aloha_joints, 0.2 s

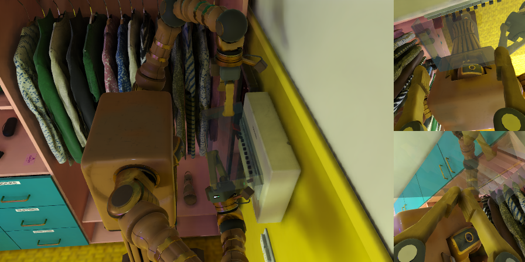R joints 115 56 36 138 53 -80 -109, 256 -116 1450, -22 68 70, 49 70 -52, 0. L joints 160 8 70 83 -23 -96 66, 300 -7 1561, 0 0 -100, 0 -100 0, 100. Torso joints 645. Camera 178 -645 2039, 5 73 -68, 100 -7 0
[2.791, 0.135, 1.222, 1.448, -0.395, -1.684, 1.152, 1.00, 2.003, 0.985, 0.631, 2.404, 0.926, -1.403, -1.909, 0.00, 0.645]

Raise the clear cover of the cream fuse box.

[2.791, 0.135, 1.223, 1.447, -0.395, -1.685, 1.151, 1.00, 2.079, 1.025, 0.638, 2.445, 0.992, -1.357, -1.910, 0.00, 0.645]
